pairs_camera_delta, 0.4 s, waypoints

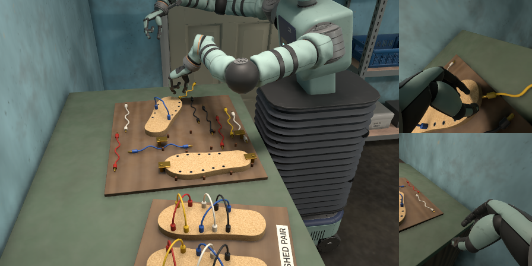R -188 -395 1374, 9 99 8, -87 12 -49, 16, tips 13 20 105, 13 59 105, 5 36 62. L -76 -157 1253, 4 76 65, 100 -8 3, 12, tips 13 -22 104, 13 -56 105, 6 -36 62. Base. Camera 632, 0 -83 -56

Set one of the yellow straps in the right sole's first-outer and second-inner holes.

R: position x=-5 y=-52 z=+27 rotation rx=-2.6 ry=+0.2 rz=+2.6 grip=+1 thumb thumb_x=+0 thumb_y=+0 thumb_z=+0 index index_x=+0 index_y=+0 index_z=+0 middle middle_x=+0 middle_y=+0 middle_z=+0 | L: position x=-1 y=-9 z=+15 rotation rx=-22.6 ry=+7.6 rz=+8.6 grip=-1 thumb thumb_x=+0 thumb_y=+0 thumb_z=+0 index index_x=+0 index_y=+0 index_z=+1 middle middle_x=+0 middle_y=+0 middle_z=+0 | base forward=+0 left=+0 turn_left=+0.0
